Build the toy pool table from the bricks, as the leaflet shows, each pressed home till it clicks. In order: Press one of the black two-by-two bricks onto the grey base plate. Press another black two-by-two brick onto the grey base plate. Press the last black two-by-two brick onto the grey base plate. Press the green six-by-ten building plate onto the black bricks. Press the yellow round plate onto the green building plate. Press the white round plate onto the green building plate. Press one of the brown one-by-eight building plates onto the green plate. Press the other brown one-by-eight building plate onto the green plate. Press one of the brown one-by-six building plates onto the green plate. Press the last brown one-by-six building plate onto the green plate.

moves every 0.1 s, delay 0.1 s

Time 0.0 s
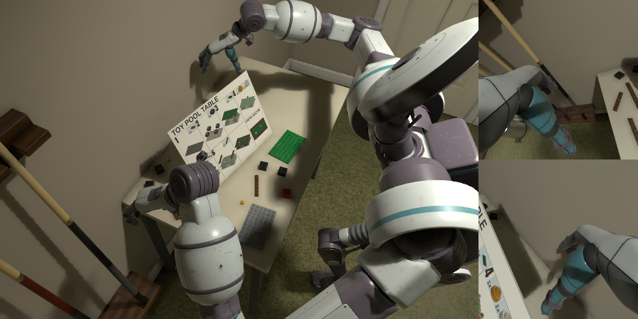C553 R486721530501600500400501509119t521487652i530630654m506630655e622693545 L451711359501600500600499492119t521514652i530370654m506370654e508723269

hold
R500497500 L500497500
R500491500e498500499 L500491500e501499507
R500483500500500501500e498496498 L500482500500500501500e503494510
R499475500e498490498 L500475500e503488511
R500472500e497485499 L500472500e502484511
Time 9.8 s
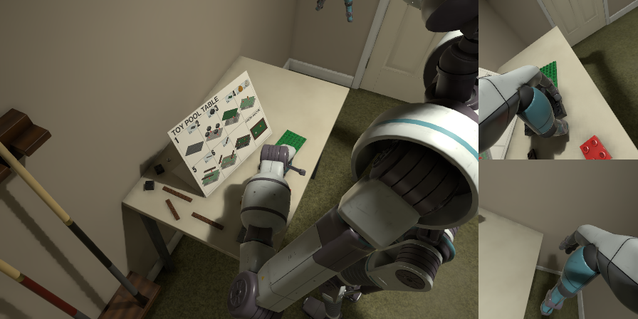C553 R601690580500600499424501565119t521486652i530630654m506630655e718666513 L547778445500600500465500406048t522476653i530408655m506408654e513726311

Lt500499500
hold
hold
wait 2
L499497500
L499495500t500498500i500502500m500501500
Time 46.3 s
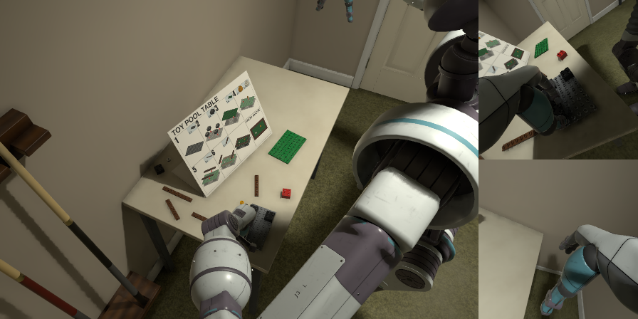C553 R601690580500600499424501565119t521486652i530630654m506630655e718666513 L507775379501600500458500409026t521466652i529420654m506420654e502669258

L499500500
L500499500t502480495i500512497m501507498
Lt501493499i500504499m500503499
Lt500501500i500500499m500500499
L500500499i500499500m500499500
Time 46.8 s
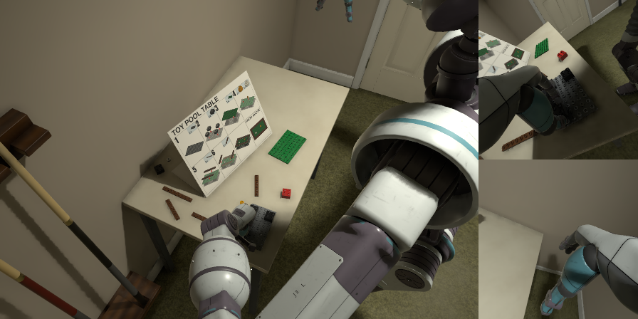C553 R601690581500600499424501565119t521486652i530630654m506630655e718666513 L507775380501600500458500409026t521467652i529420654m506420654e502669258

hold
Lt500500499i500499500m500499500
Lt500502500i500498500m500497500
Lt500503500i500497500m500496500
Lm500498500
Lt500501500m500497500
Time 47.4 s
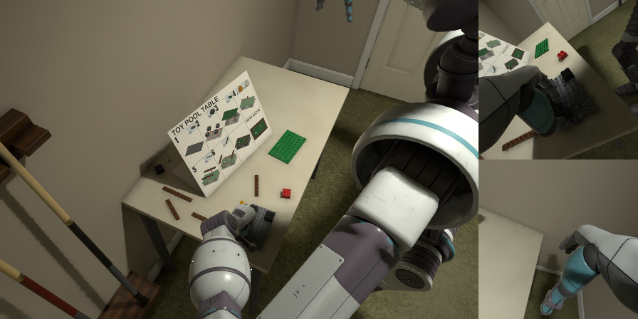C553 R601690580500600499424501565119t521486652i530630654m506630655e718666513 L507775379501600500458500409033t521470652i529416654m506416654e502669258

Li500499500
Lt500500501i500499500
Li500498500
L500498500
L500486500500500501500
L497474501
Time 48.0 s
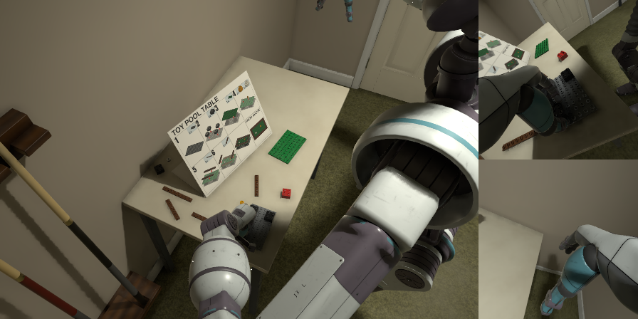C553 R601690580500600499424501565119t521486652i530630654m506630655e718666513 L507774379501600500458500409038t521471653i529413654m506413654e502668258

L482470505500498501500
L465474510500495500500t500502500i500498500m500498500
L451483515500493500500t500506500i500495500m500494500
L446493516500493499500t500509500i500491500m500491500
L445499516500493500500t500511500i500490500m500489500
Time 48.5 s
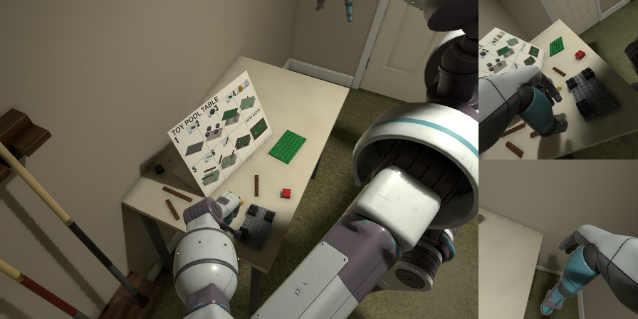C553 R601690580500600499424501565119t521486652i530630654m506630655e718666513 L492761384500600500465500406044t521474653i529410654m506410654e500663258

L445501516500493500500t500512500i500489500m500489500
L445502516500494501500t500512500i500489500m500489500
L445503516500494501500t500512500i500489500m500489500
L445503517500493502500t500511500i500489500m500489500
L446503518500493504500t501510500i500490500m500490500
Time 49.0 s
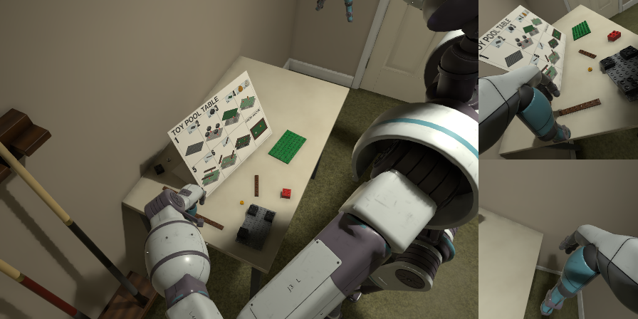C553 R601690580501600499424501565119t521486652i530630654m506630655e718665513 L463762392501600500476500403079t521492653i530393654m506392654e496675268

L448503521501493505500e490518527
L450502525501493505500e489517531
L452501530500494505500t500501500e488518536
L457500536500494505500
L466500544500493505500
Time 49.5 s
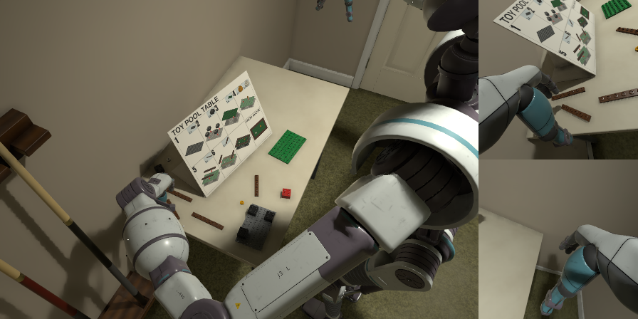C553 R601690580501600500424501565119t521486652i530630654m506630655e718665513 L436763404495600501487500401095t522500653i530384654m505384654e491686284

L474498550500493506500
L484496554500493506500
L492496557501493505500
L497500558501494504500
L499506555500494503500
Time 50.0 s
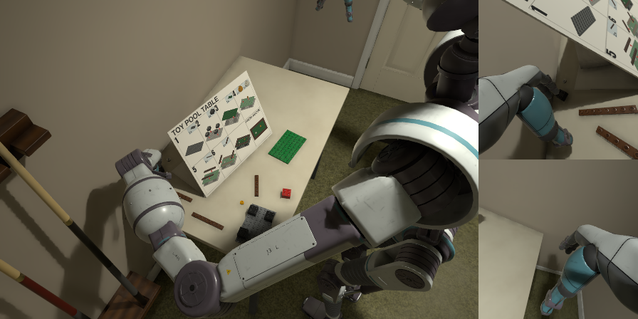C553 R601690580501600499424501565119t521486652i530630654m506630655e718665513 L425762431488599500499500400095t522500653i530384654m506384654e486695307

L500517537500495502500
L500525517
L501520503
L501508500
hold
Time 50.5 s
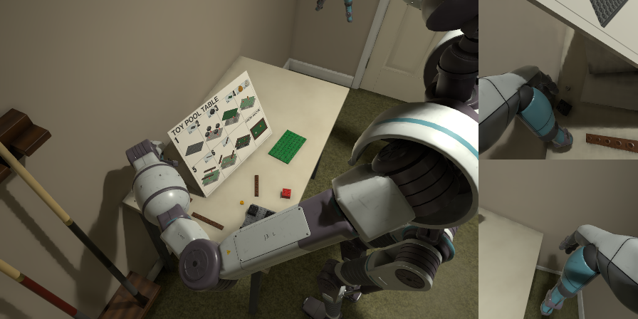C553 R601690581501600499424501565119t521486652i530630654m506630655e718666513 L424770444487599499505500400095t522500653i530384654m506384654e486701323

hold
hold
hold
L500501500
L500503499
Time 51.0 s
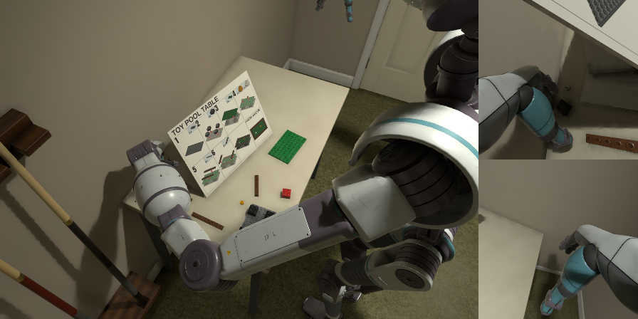C553 R601690581500600499424501565119t521486652i530630654m506630655e718666513 L424770444486599499505500400095t522500653i530384654m506384654e486701322

L500505500
L500505500
L500505500
L500505500
L500505500
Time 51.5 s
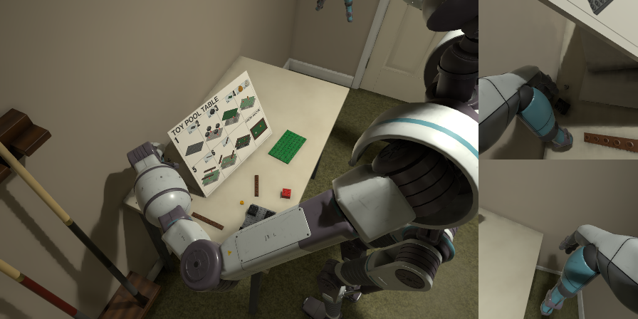C553 R601690581500600499424501565119t521486652i530630654m506630655e718666513 L424772444486599499505500400095t522500653i530384654m506384654e487702323

L500505500
L500506499
L500506499
L499506500500499500500
L500505500e499498501
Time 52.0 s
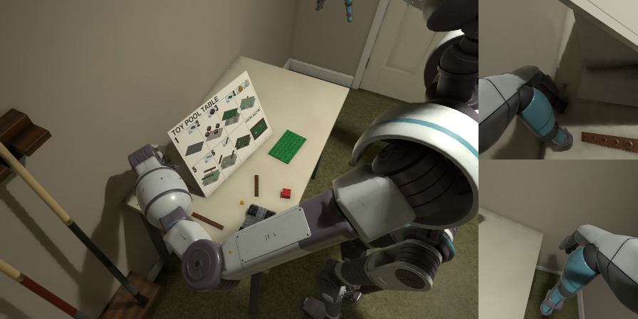C553 R601690580500600499424501565119t521486652i530630654m506630655e718666513 L424775444486599500505500400095t522500653i530384654m506384654e487703323

L500504499t500497500i500505500m500504500e499498500
L500501498t500493500i500508500m500507500
L501502497500500499500t500490500i500511500m500510500
L501500497t500489500i500511500m500511500
L500499497500500498500t500489500i500511500m500511500
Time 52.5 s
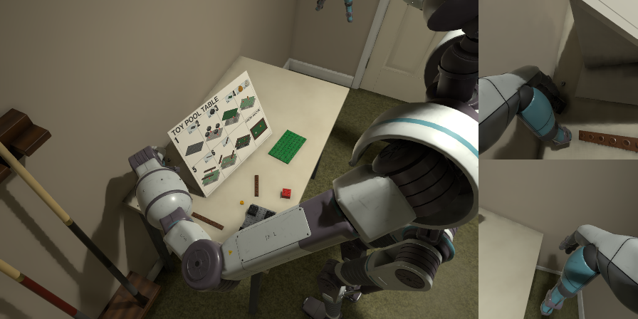C553 R601690580500600499424501565119t521486652i530630654m506630655e718666513 L424776443487599499506500400079t522492653i529394654m506393654e487702323

L501500498500500497500t500490500i500511500m500511500
L500500498500500497500t500490500i500506500m500511500
L501501498500500497500t500491500i500505500m500505500
L500500497500500497500t500498500i500504500m500504500
L500500497500500497500t500498500
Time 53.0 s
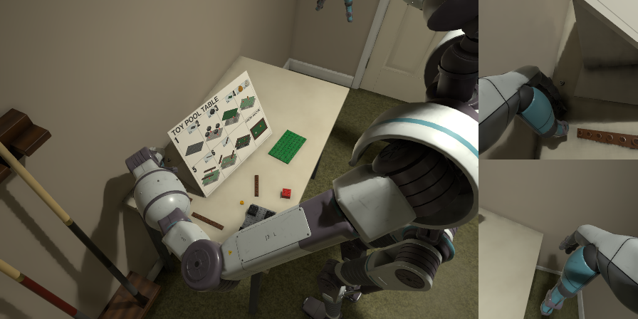C553 R601690580500600499424501565119t521486652i530630654m506630655e718665513 L425776442491600500506500400051t522477653i529406654m506407654e487702323

L500500497500500498500i500501500m500501500
L500500497500500498500t500489498i500505499m500504499
L500500497500500497500t500498500i501500500m500501500
L500500497500500497500t500495499i500504500m500502500
L501500497500500497500t500504501i500498501m500498501
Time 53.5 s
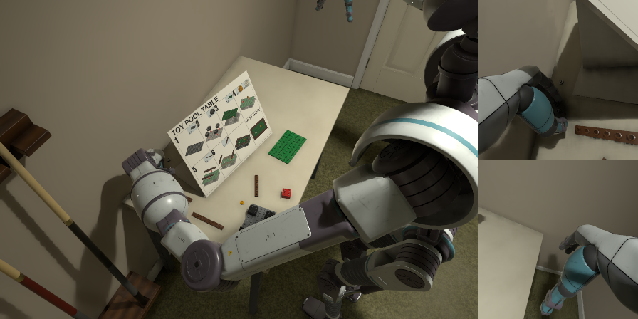C553 R601690580500600499424501565119t521486652i530630654m506630655e718665513 L425776440496600500506500400042t522472653i530410654m506410654e487702323

L501500497500500497500
L500500497500500498500
L500501498500500498500
L500501498
hold
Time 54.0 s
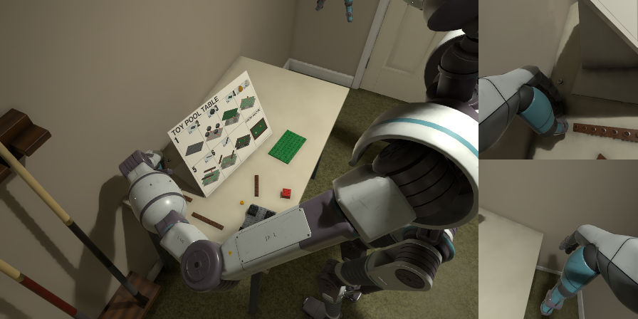C553 R601690580500600499424501565119t521486652i530630654m506630655e718665513 L425777439500600500506500400046t522475653i530409655m506409655e487702323

hold
hold
L498498503
L495497506t500497500i500502500m500502500
L495498505t500494500i500505500m500505500
L498500502i500505500m500505500
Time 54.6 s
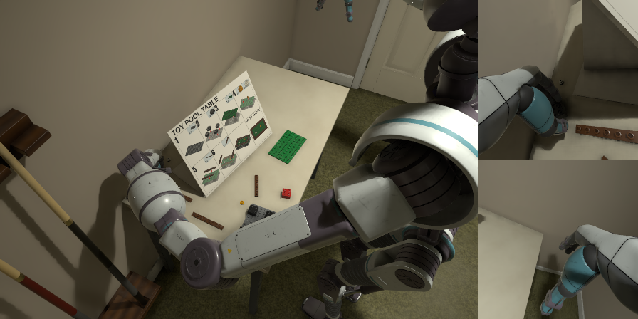C553 R601690580500600499424501565119t521486652i530630654m506630655e718665513 L424776440500600500505500400044t522474653i530410655m506409655e487702324

Lt500495500i500506500m500505500
Lt500495500i500506500m500505500
Li500506500m500505500
Lt499496500i500506500m500505500
Lt499500500i500502500m500501500
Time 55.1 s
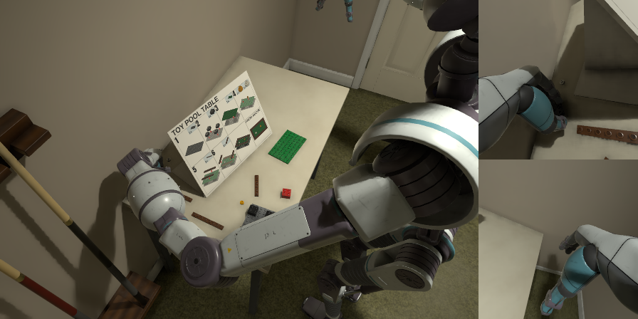C553 R601690580500600499424501565119t521486652i530630654m506630655e718665513 L424776440500600500505500400029t522467654i530418655m506417655e487702325

Lt500489497i500507498m500503499
Lt502478493i500513495m500506497
Lt503470490i500518494m501509496
Lt503472491
Li499519494m501510497
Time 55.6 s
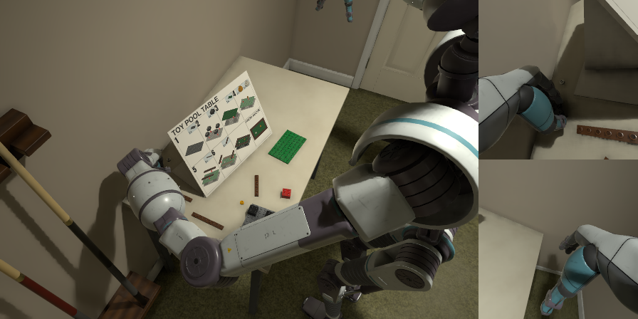C553 R601690580500600499424501565119t521486652i530630654m506630655e718666513 L424776440500600500505500400026t522465653i530419654m506418654e487702325

hold
hold
L499486500500501500500
L499472499500502500500
L499461494500508500500
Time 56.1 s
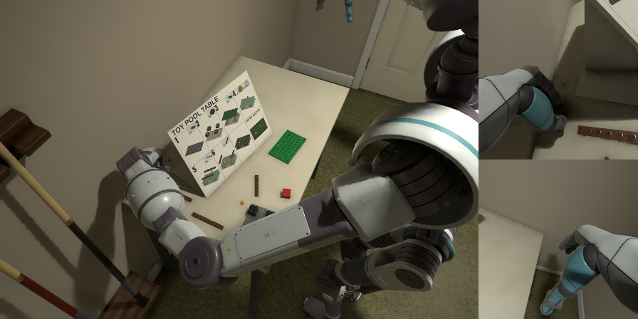C553 R601690581500600499424501565119t521486652i530630654m506630655e718666513 L424772440500600500505500400026t522465653i529420654m506419655e486701325

L502462486500515500500
L501470473500519500500
L501483460500520499500
L503497452499520499500
L505502452499520499500
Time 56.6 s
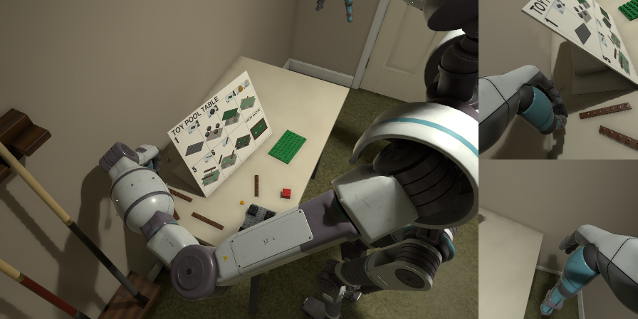C553 R601690581500600499424501565119t521486652i530630654m506630655e718666513 L425758427499600500477500403026t522465653i529420654m506419654e483694317

L510503454500520499500e501491475
L518504456500519499500
L526503460499519499500
L532502465499520499500
L537501470499520499500
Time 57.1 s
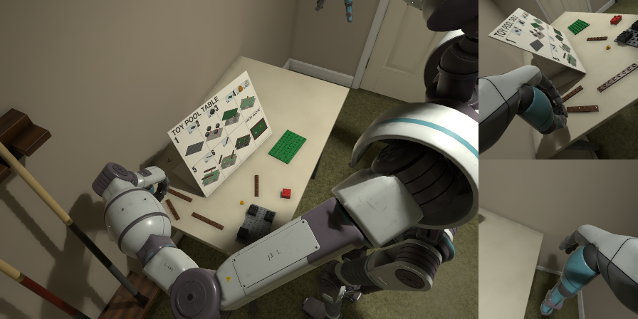C553 R601690580500600499424501565119t521486652i530630654m506630655e718666513 L434759405499600500445500417026t522465653i529420654m506419654e485690302

L540501473499520499500
L543500477499520499500
L545499480499519498500e504491481
L546499483499519498500
L546498484500520499500
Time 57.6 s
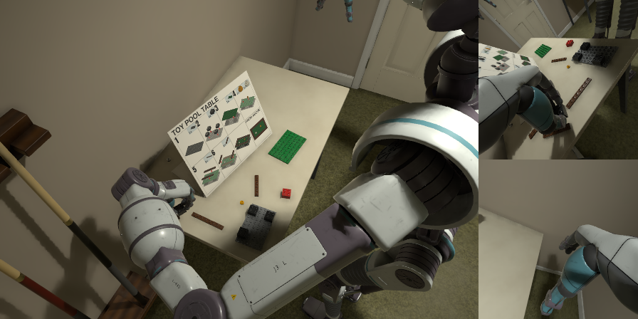C553 R601690580500600499424501565119t521486652i530630654m506630655e718666513 L455759393499600500420499441026t522465653i529420654m506419654e488686289

L547498485500520499500
L547498485499520499500
L547499485499520499500
L546498485500519499500
L546498485500519499500
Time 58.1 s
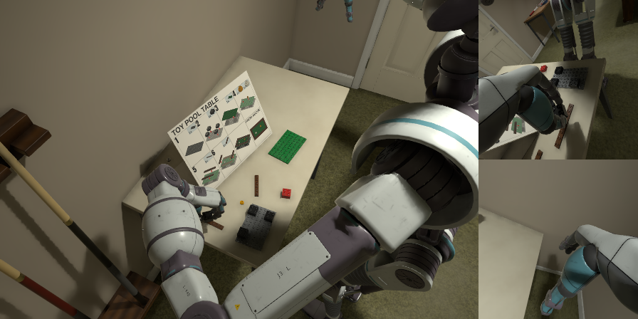C553 R601690580500600499424501565119t521486652i530630654m506630655e718666513 L479758385498600500404499472026t522465653i529420654m506419654e491683282

L547498485499520499500
L547499486499520499500
L547499485499519499500e501498496
L547501485499519499500e501500497
L546503485500520499500e503504500
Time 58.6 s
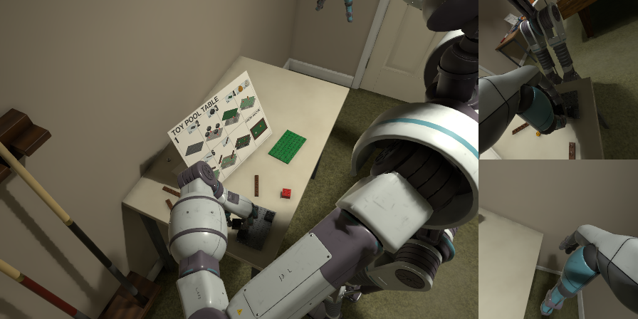C553 R601690580500600499424501565119t521486652i530630654m506630655e718666513 L504757377499600500400499507026t522465653i529420654m506419654e493682277

L543511487500520499500e505511503
L537518489499518499500e505515506
L523525493499512499500
L508524498t504472491i500518494m500509496
L500516500
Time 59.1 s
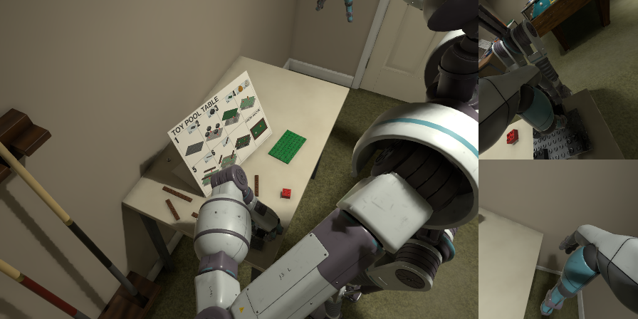C553 R601690580500600499424501565119t521486652i530630654m506630655e718666513 L521765372499600500406499535026t522465653i529420654m506419654e495687279

hold
hold
L501500500
hold
hold
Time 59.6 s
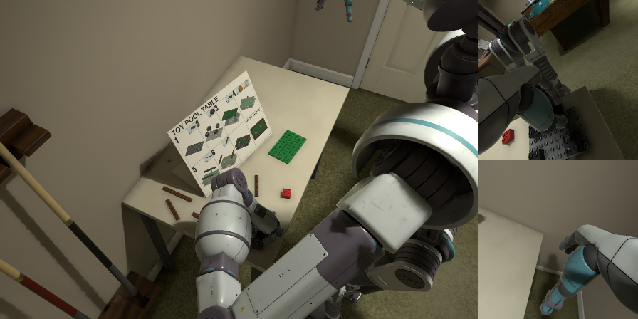C553 R601690580500600499424501565119t521486652i530630654m506630655e718665513 L521768372500600500406500535026t522465653i529420654m506419654e496688279

L500501500500501500500
L499503500
L499505500500501500500
L500505500500501500500
L500505500500502500500
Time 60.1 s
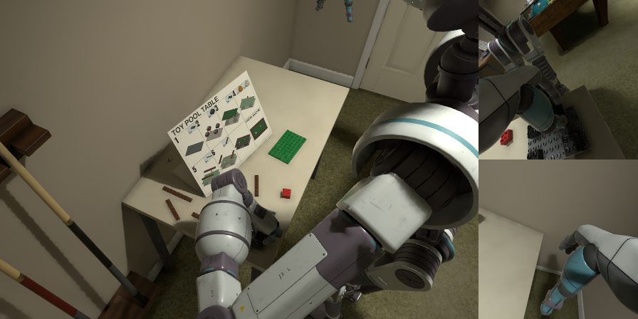C553 R601690580500600499424501565119t521486652i530630654m506630655e718666513 L521769372500600500407500536026t522465653i529420654m506419654e496689280

L500505500
L499506500500501500500
L499506500500501500500
L500505500500501500500
L500504500
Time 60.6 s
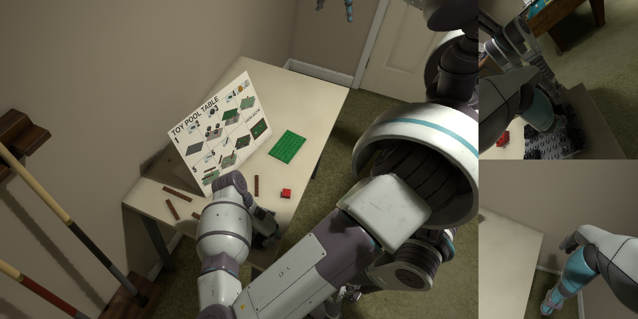C553 R601690580500600499424501565119t521486652i530630654m506630655e718666513 L521772372500600500408500538026t522465653i529420654m506419654e496691281

L500503499
L500503499
L500503500
L500500500
hold
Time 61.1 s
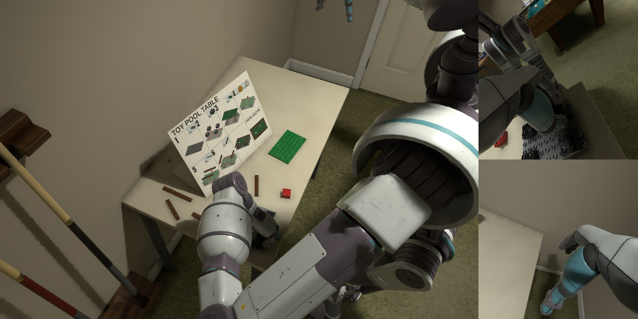C553 R601690580500600499424501565119t521486652i530630654m506630655e718665513 L521773372500600500408500539026t522465653i529420654m506419654e496691281

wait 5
L500502500
L500505500
L500507500499500500500
L500507501t502472491i500518494m500508497
L500506501
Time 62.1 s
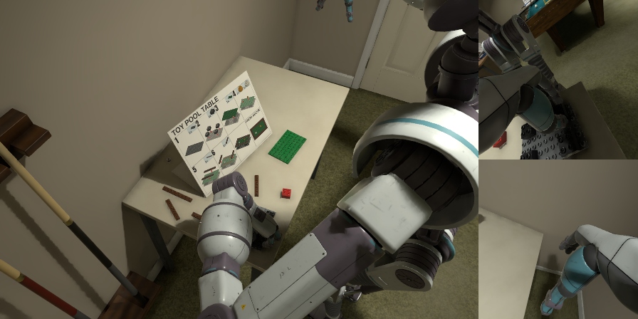C553 R601690580500600499424501565119t521486652i530630654m506630655e718665513 L521774372500600499408500539026t522465653i529420654m506419654e496691281

L500506500
L500507500
hold
L500508500
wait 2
L500499500
Lt501479494i500514496m500506498
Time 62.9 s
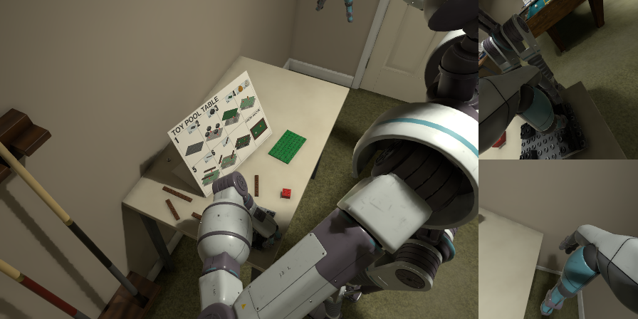C553 R601690580500600499424501565119t521486652i530630654m506630655e718666513 L521775372500600499408500539025t522465653i530420654m506419653e496692282

Lt500493498i500505499m500502499
Lt501500500i500499500m500500499
Lt500501500
Li500499500m500499500
L500500500t500500499
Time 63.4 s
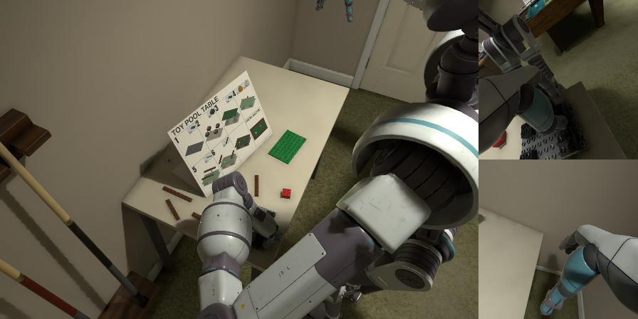C553 R601690580500600499424501565119t521486652i530630654m506630655e718665513 L521774372500600499408500539030t522468653i530418654m505418653e496692282

Lt500502500i500497500m500497500
Lt500503500i500496500m500496500
Lt500503500m500497500
hold
Li500499500
Li500499500m500499501
Lt499500500
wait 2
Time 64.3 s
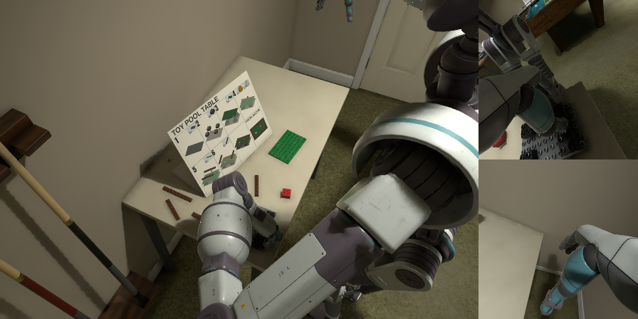C553 R601690580500600499424501565119t521486652i530630654m506630655e718666513 L521774372500600499408500539038t522471653i530413655m505413655e496692282

L500487500t500502500i500498500m500498500
L501474502
L505467514500501501500
L510469529500503500500
L514477542
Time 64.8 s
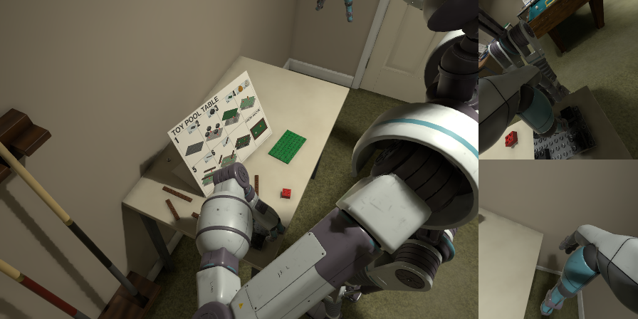C553 R601690580500600499424501565119t521486652i530630654m506630655e718665513 L522764375499600500408499540042t521473653i530411655m505411655e495690282

L516487550500503499500
L518494553500503500500
L518497553500503500500e498526557
L519498552500503500500e492513558
L518499552e492509559
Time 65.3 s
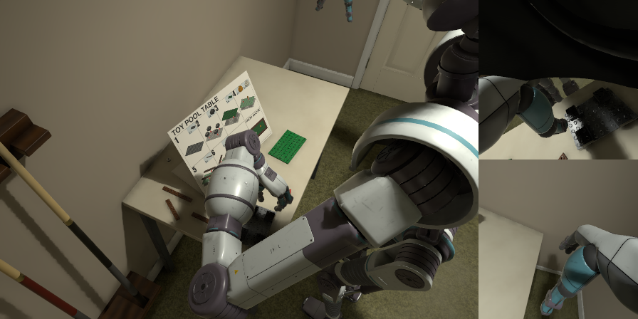C553 R601690580501600499424501565119t521486652i530630654m506630655e718665513 L530759401500600499411500545042t521473653i530411655m505411655e492704307

L518499552500502500500e492505559
L518500552501503500500e494502559
L517499553501503500500e499502558
L518500552501503500500
L519500551501503500500
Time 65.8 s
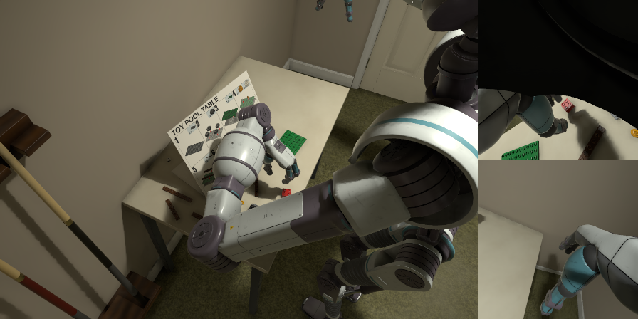C553 R601690581501600499424501565119t521486652i530630654m506630655e718665513 L539759429500600499413500549042t521473653i530411655m505411655e489706339

L518499552501503500500e503493556
L518500552501502500500e503488557
L517500552501502500500
L518503551501503499500
L518504551501503500500
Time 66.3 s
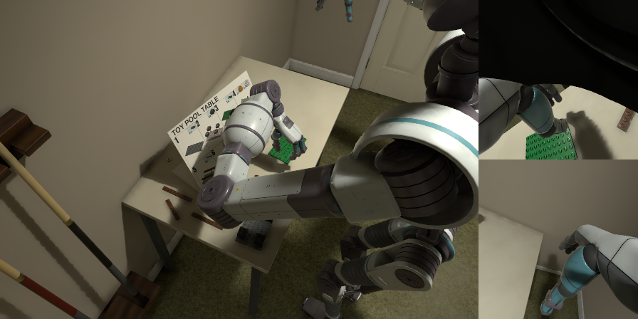C553 R601690580501600499424501565119t521486652i530630654m506630655e718665513 L548759456500600499415501553042t521473653i530411655m505411655e493705369

L517509550501503500500e517490551
L516516544501503500500e514486546
L509524528e511493528
L503528510
L499519500
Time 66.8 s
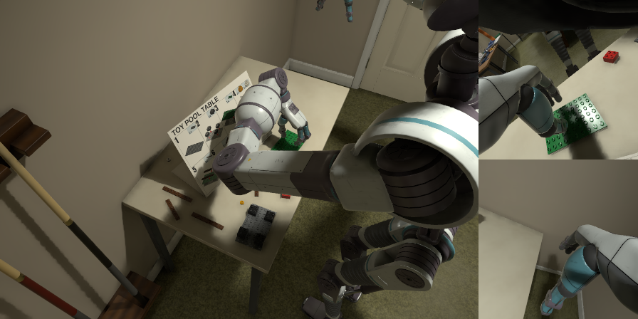C553 R601690581501600499424501565119t521486652i530630654m506630655e718665513 L555767477500600499418501557042t521473653i530411655m505411655e502702393

L499506498
hold
hold
hold
hold
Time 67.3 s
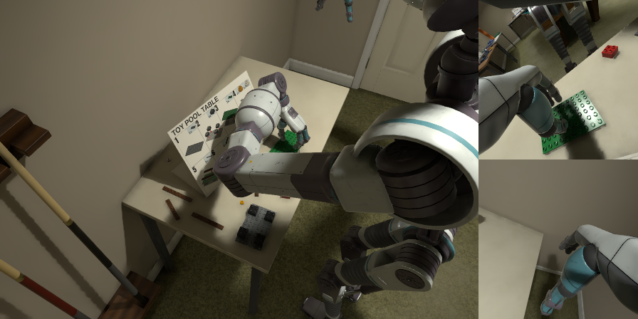C553 R601690580500600499424501565119t521486652i530630654m506630655e718666513 L554770477500600500418500557042t521473653i530411655m505411655e503703393

L499501500
L499503500
L498505501
L498506501
L498506501
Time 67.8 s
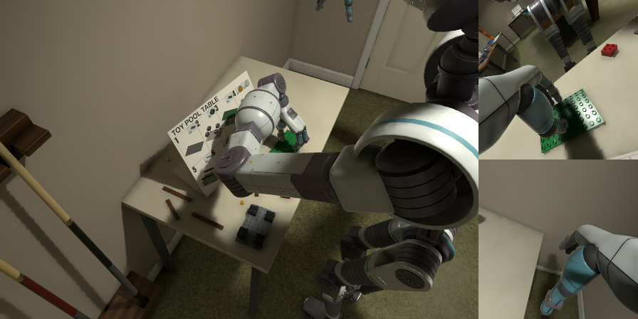C553 R601690580500600499424501565119t521486652i530630654m506630655e718666513 L554771477500600500418500557042t521473653i530411655m505411655e503703393

L498505500
L498505500
L499505500
L500505500
L501504500
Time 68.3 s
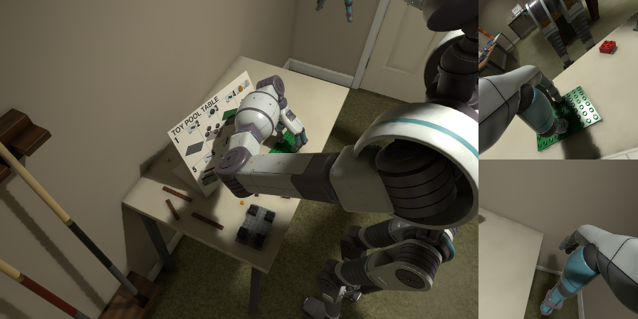C553 R601690580500600499424501565119t521486652i530630654m506630655e718666513 L553774477500600500418500557042t521473653i530411655m505411655e504704393

L500504500
L500504500
L500505500
L500505499
L500499499m501499500
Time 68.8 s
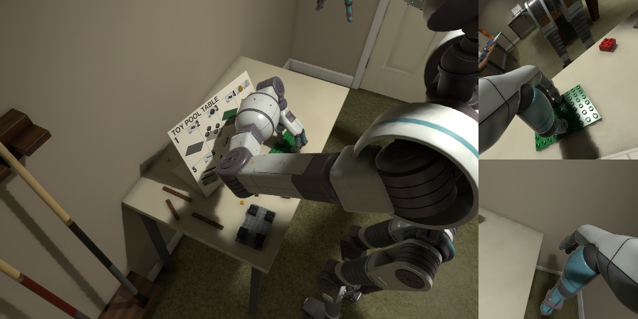C553 R601690580500600499424501565119t521486652i530630654m506630655e718665513 L553776477500600500418500557041t522473653i530412654m505412654e505705393

hold
Li500498500
Li500499500
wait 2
L500501500
hold
L500502500t500497500i500503500m499503500
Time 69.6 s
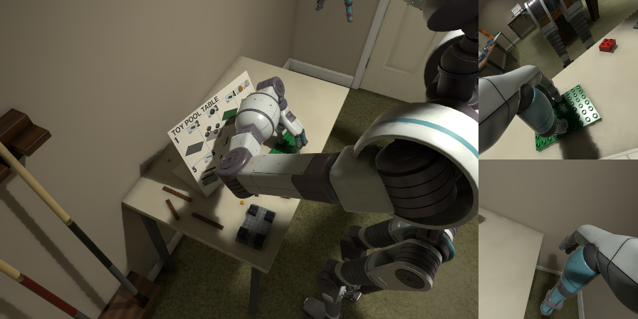C553 R601690580500600499424501565119t521486652i530630654m506630655e718666513 L553776477500600500418500557042t521473653i530411654m506411654e504705392

Lt500496500i500504500m499504500
Li500504500m500504500
Lt500496500i500504500m500499500
L499502501500500501500t500496500i500504500
Li500504500
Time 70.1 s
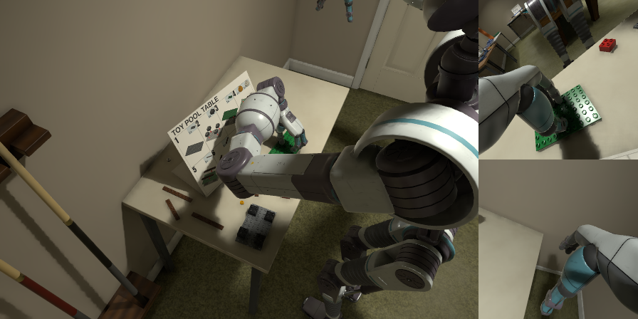C553 R601690580500600499424501565119t521486652i530630654m506630655e718666513 L553776477500600500418500557036t522470653i530416654m506412654e505705392

L500502500t500496500i500501500
Lt500501500
Lt500496499i500504499m500501500
Lt501492498i500507498m500503499
Lt501488497i500508498m500504499
L500499500
L499496500
L499492500t501490498i500507498m500502499
L500490500t500492499i500506499m500502500
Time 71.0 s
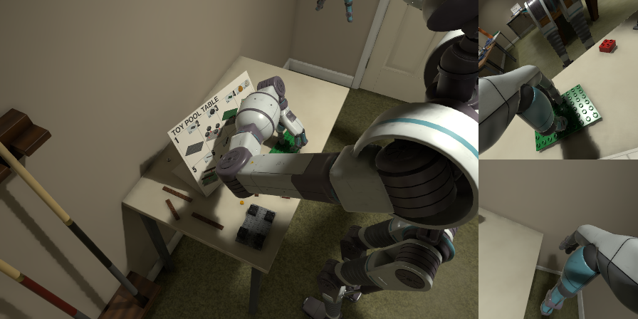C553 R601690581500600499424501565119t521486652i530630654m506630655e718666513 L553775477499600500418499557034t522469653i530416655m506412654e504705393

L501485500
L500476499
L496470491500498499500
L489469475500497499500
L483475460500497500500t501491498i499507498m500502499
